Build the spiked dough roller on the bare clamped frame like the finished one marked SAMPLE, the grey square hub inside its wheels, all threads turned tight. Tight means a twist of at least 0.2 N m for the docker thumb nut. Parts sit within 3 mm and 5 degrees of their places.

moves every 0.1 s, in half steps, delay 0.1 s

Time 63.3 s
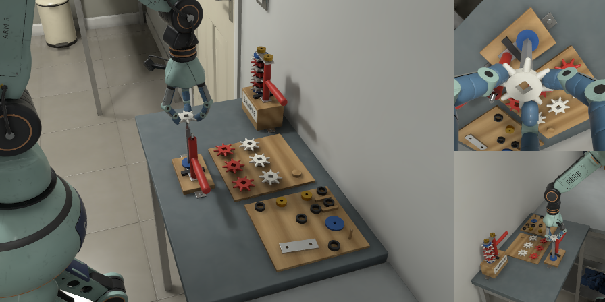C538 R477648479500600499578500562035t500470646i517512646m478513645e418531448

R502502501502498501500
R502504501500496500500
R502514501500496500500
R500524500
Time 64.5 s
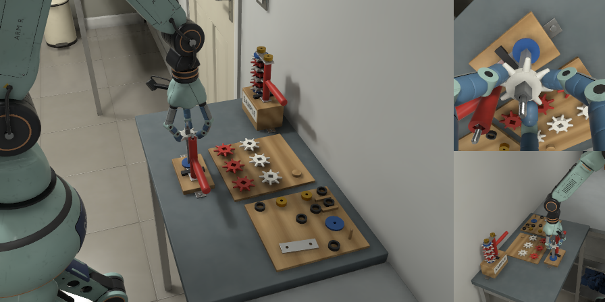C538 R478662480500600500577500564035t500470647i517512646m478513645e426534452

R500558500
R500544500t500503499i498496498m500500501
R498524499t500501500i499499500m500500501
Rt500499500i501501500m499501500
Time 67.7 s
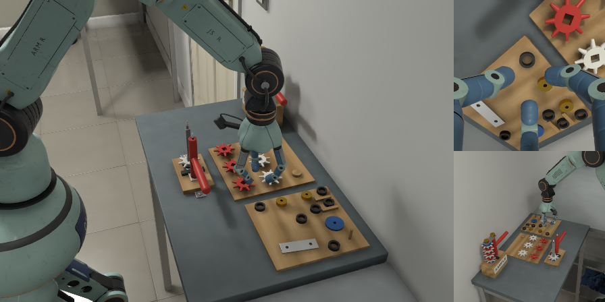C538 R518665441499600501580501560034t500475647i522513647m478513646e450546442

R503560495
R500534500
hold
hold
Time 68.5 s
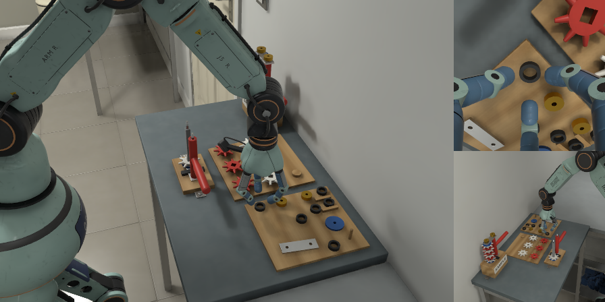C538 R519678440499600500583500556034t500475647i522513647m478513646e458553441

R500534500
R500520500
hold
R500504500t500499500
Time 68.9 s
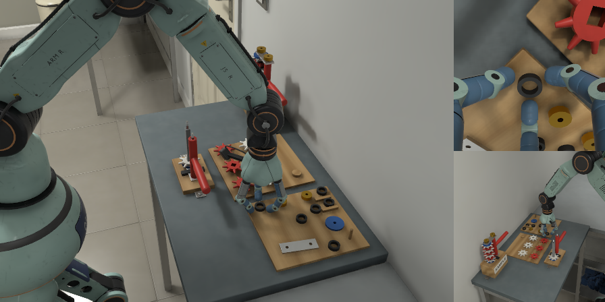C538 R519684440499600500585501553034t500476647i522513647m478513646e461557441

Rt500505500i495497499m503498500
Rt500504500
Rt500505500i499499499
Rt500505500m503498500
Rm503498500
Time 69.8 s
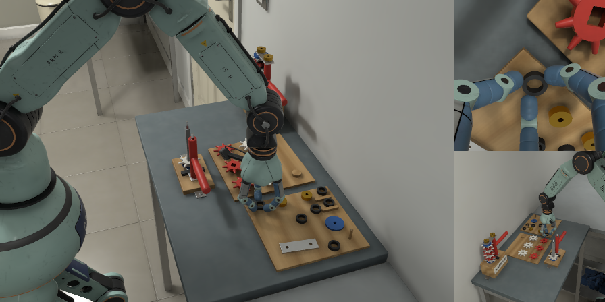C538 R519684440499600500585501553023t500485647i522512647m484509647e461557441

Rt500502499i497499499m502499499
Rt500503498i495497498m504497497
Rt500502498i494497498
Ri496498499m503498499
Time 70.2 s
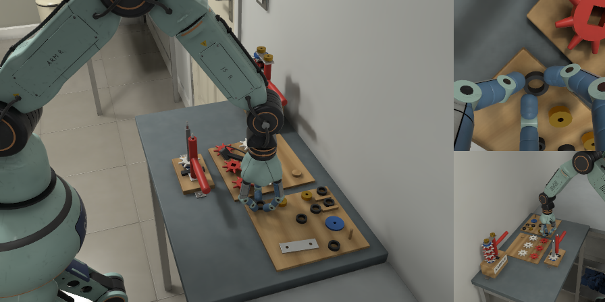C538 R519684440499600500585500553020t500487646i521512646m486508646e461557441

Ri496498499m503499499
hold
R500500500
R499482502
R496458502
R486434510500498500500i495497498
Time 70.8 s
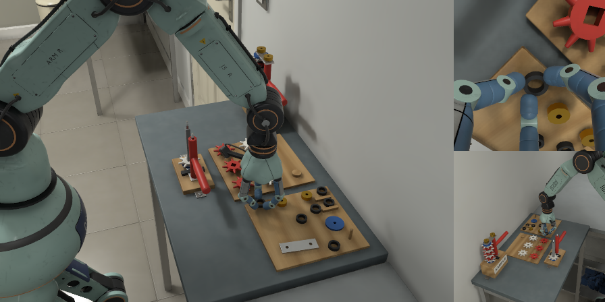C538 R518681440500600500585500553020t500487646i521512646m486508646e460556441

R476420520
R460422534500496500500
R445430546500496500500
R437440555500496500500
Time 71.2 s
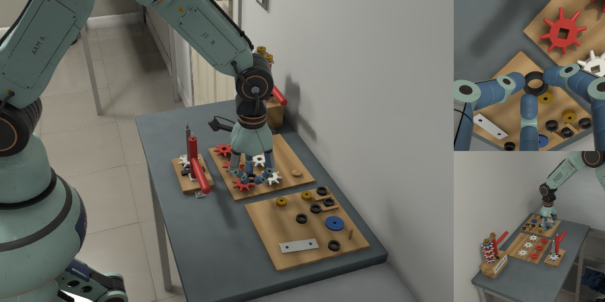C538 R512665446500600500584500554020t500487646i521511646m486508646e449546443

R432448559501496503500
R431452558501496503500
R430452560502496501500
R430452560502496501500
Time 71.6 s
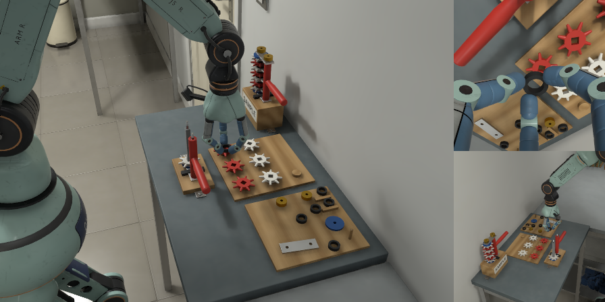C538 R497654459501600500582500557020t500487646i521511646m486508646e433536446

R430452560501496503500m504500498
R430458560501496503500
R433470557502496501500
R449496544
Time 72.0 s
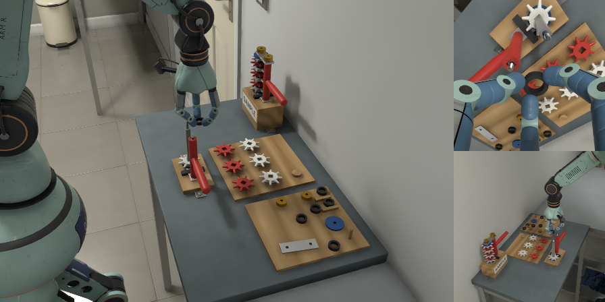C538 R482644472501600500581499559020t500487646i521511646m486509646e418531446

R467520526501498503500
R487520513
R497508505
Ri495499498m503498499
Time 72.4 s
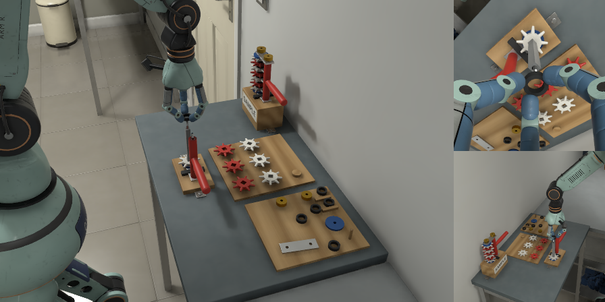C538 R476646477500600500580500560020t500487646i521511646m486509646e416530446

hold
R500500500502500501500
R502502501504500500500
R503506499506500501500
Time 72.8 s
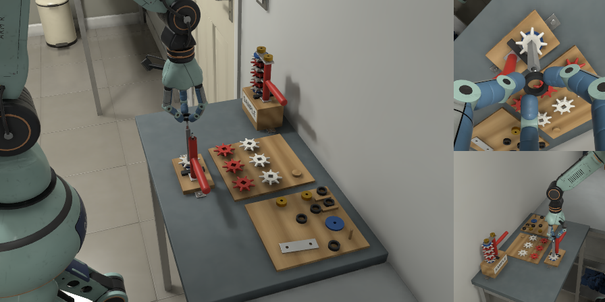C538 R476647477499600501580500560020t500487646i521512646m485508646e416530446

R501516498
R500524500502500501500
R500528500
R500530500
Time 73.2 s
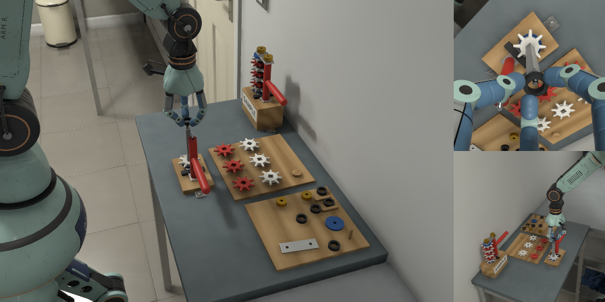C538 R476650477499600504580499560020t500487646i521512646m485508646e418530447

R498526499
R498524499
R500530500
R500542500
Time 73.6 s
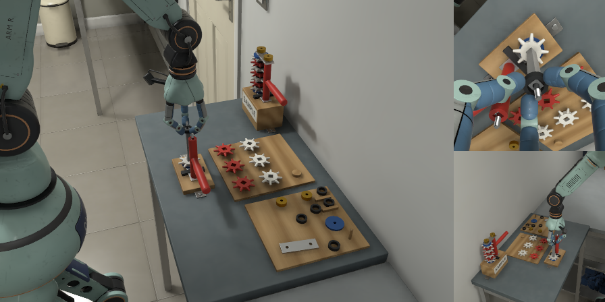C538 R476656477499600504580499560020t500487646i521512646m485508646e421532448

R500558500
R500566500
R500560500
R498544499t500501500i496498499m503499499
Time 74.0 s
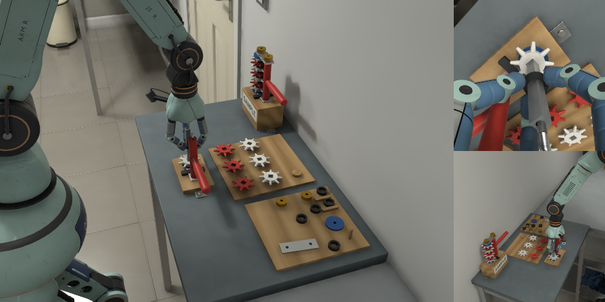C538 R476669477498600504580499560020t500487646i521512646m485508646e430536452

R498522499i499499500m501500500
R500506500t500499500i501501500m499501500
Rt500497500i503502500m497502500
Rt500495500i504503500m495503500
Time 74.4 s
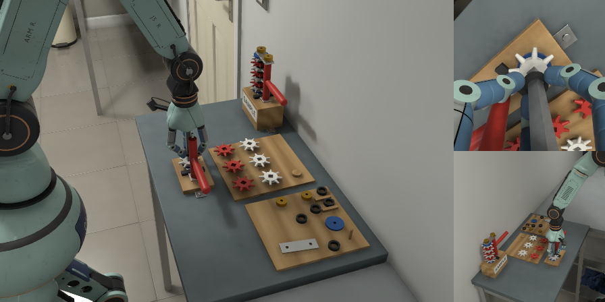C538 R476673477499600504580499560022t500486646i522512646m485509646e434538454

Rt500488500i506504500m493504500
Ri502502500
Ri498499500m496502500
hold
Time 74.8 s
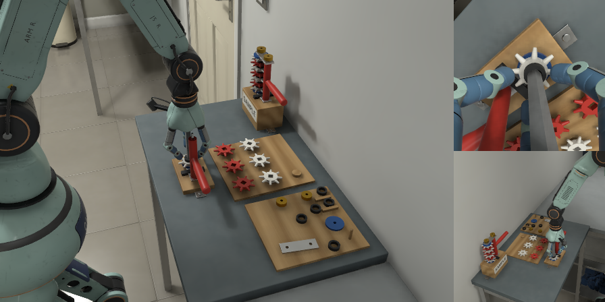C538 R476673477499600504580499560039t500474646i526515646m478513646e434538454

hold
R500476500t500493500i505503500m494504500
R500450500t500490500i508504500m492505500
R500426500
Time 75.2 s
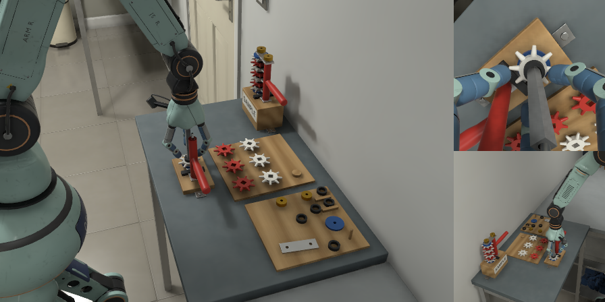C538 R476670477499600504580499560045t500469646i526515646m474515646e433537454

R500412500
R503404502
R510408506499496502500
R532436525497494501500
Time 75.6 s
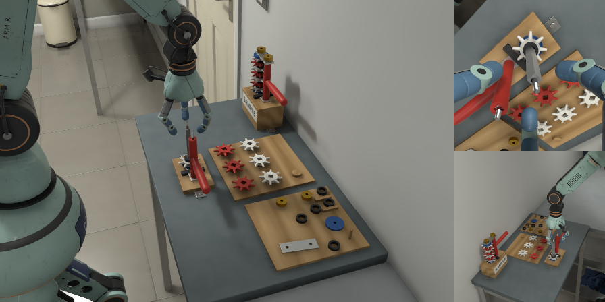C538 R476651477499600504580498560057t500463646i532518646m469518646e420531448

R554472541498492499500
R565514550498492499500
R565548550498492499500
R555572544498492499500
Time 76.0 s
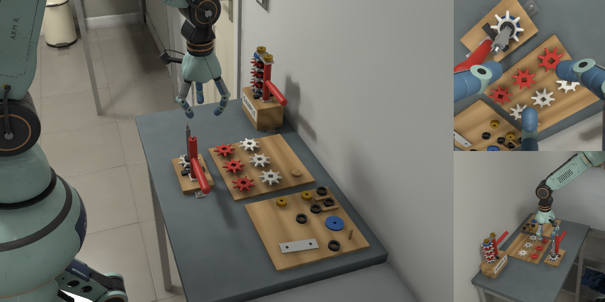C538 R488647485499600502576499565057t500463646i532518646m469518646e424533450

R544582535498492499500
R532588525499492497500
R519588514499494497500
R509576508
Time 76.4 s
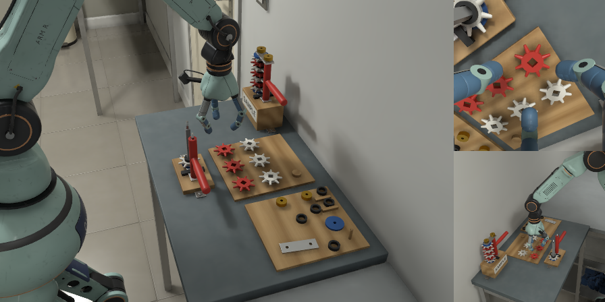C538 R497665492499600500572500569057t500463646i532518646m469518646e440542460

R502558504
R500532500
hold
hold
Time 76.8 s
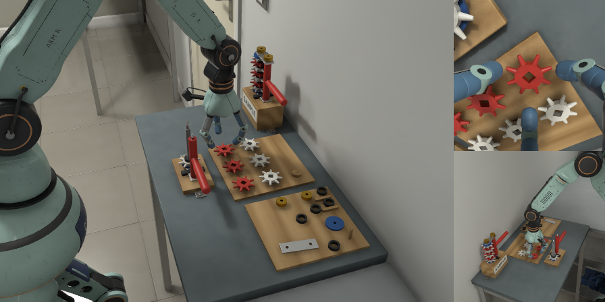C538 R498675493500600500572500570057t500463646i532518646m469518646e446548464

hold
R500518500
R503536499500498500500
R503538499
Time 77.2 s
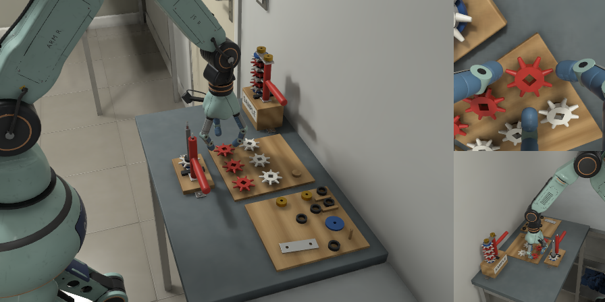C538 R497678492500600500572500570057t500463646i532518646m469518646e447549464

R500532500
R500520500
hold
hold
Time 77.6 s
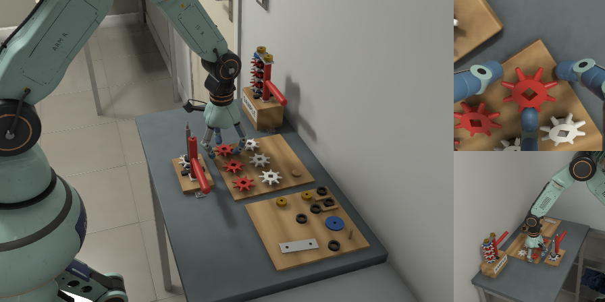C538 R498683493500600500571500570057t500463646i532518646m469518646e451553466

Rt500504500i496498500m504498500
hold
Rt500504500i496498500m504498500
Rt500504500i496498500m504498500
Rt500504500i496498500m504498500
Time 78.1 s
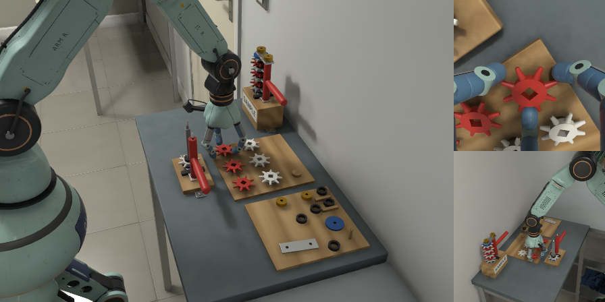C538 R498683492500600501571500570049t500467646i528516646m472516646e451553466

Rt500504500i496498500m504497500
Rt500504500i500501500m499500500
Rt500504501
Rt500504501
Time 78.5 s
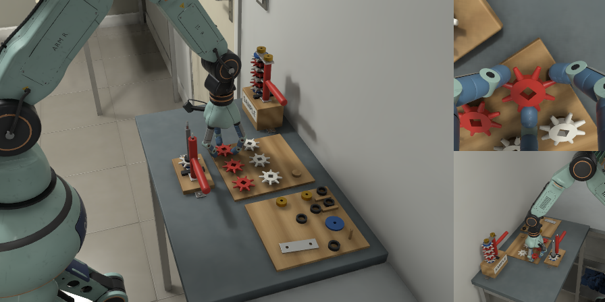C538 R498683492500600501571500570044t500472646i527514647m473515647e451553466

Rt500505500
Rt500506500
Rt500506500
Rt500506500
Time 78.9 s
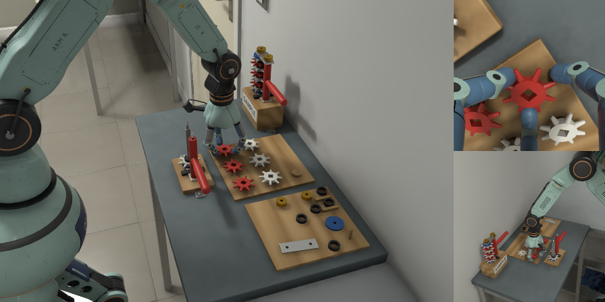C538 R498683492500600501571500570042t500477647i527516647m472516647e451553466

Rt500503498i496497499m505497499
Rt500503497i495497498m506496498
Rt500504498i494496499m507495498
hold
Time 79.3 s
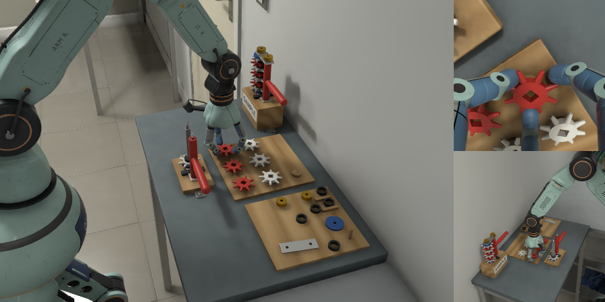C538 R498683492500600501571500570038t500480646i524514646m472517647e451553466

Ri498499500
hold
R500496500
R500478500
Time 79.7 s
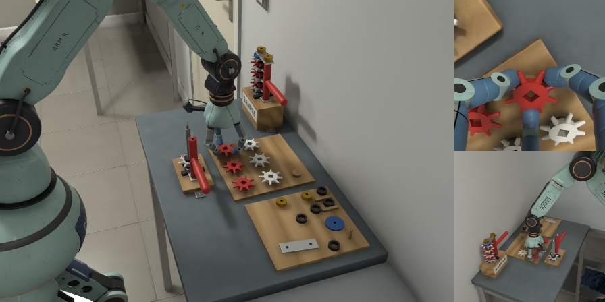C538 R498683492500600501571500570034t500481647i521512646m473517647e451553466

R500454500498502499500
R498428499498506499500
R498410499500510500500
R492400495501512498500
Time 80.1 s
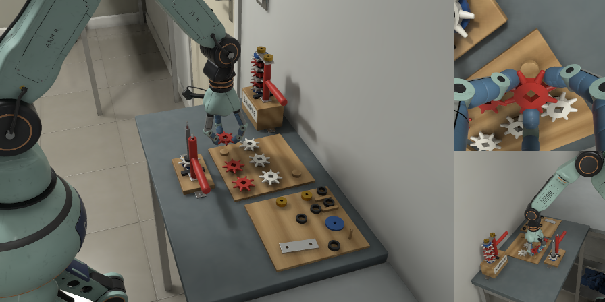C538 R498671492501600500573500568034t500481647i521512646m473517647e446548464

R481402488499510497500
R460410477498510499500
R441428466500512500500
R428452457500512500500
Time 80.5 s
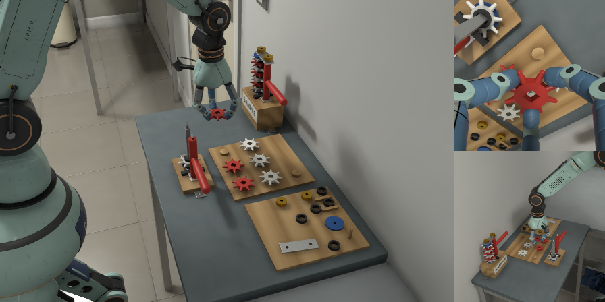C538 R491651489503600500579498562034t500481647i521512646m473517647e432537456

R421474453497510501500
R434496461497508501500
R454512471500506500500m505494499
R476512485
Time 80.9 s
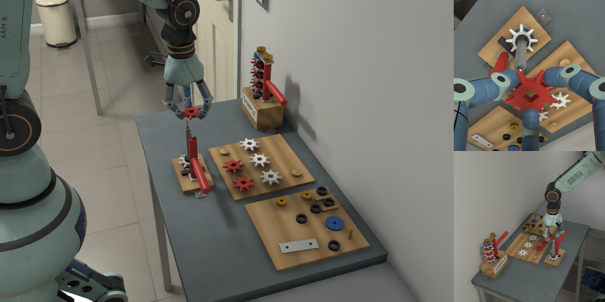C538 R477647480504600499583497556034t500481647i521512646m473517647e417530447

hold
R500500500499500502500
hold
hold
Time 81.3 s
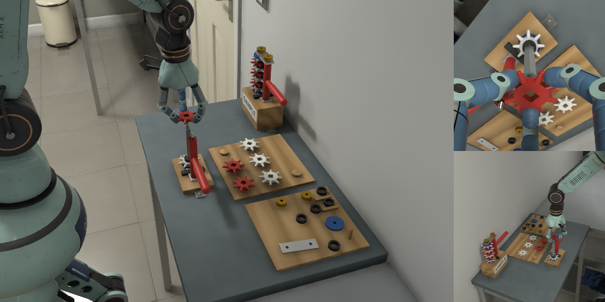C538 R475648479503600499583498555034t500481647i521512646m473517647e415530446

R500502500497500498500
R500506500496500495500
R500514500
R500522500
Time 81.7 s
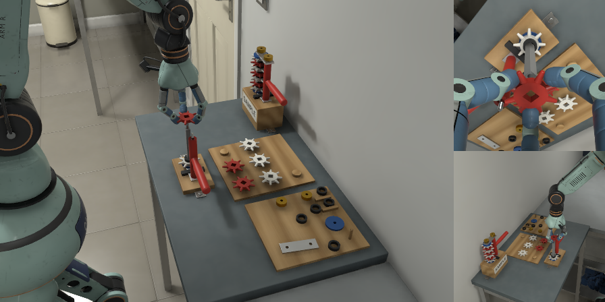C538 R475649479505600497583497555034t500481647i521512646m473517647e415530447

R500528500
R500532500
R500528500
R498524499
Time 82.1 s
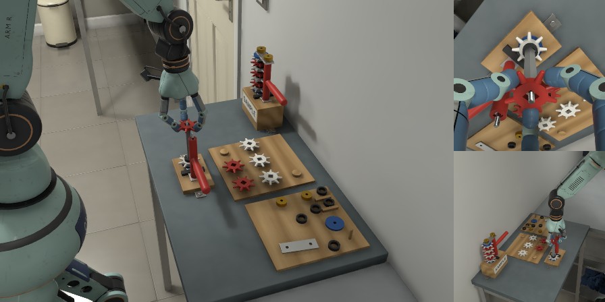C538 R475655479505600497583497555034t500481647i521512646m473517647e419531449

R498526499
R500536500501502498500
R500552500
R500562500500504500500
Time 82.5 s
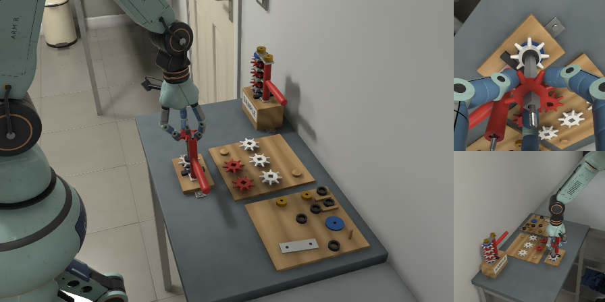C538 R475662479505600498584497554034t500481647i521512646m473517647e423533451

R498558499
R498542499500504500500t500503499m504495498
R498522499t500501500m501498500
Rt500499500i501501500m499501500
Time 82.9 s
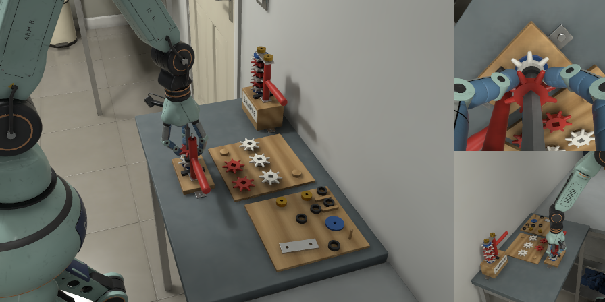C538 R475673479505600497585497552034t500481647i521512646m473517647e431537456

Rt500497500i503502500m497501500
R501500498t500494500i505503500m495502500
Rt500483499i508505500m490504499
Rt500482499i506503501m491503499
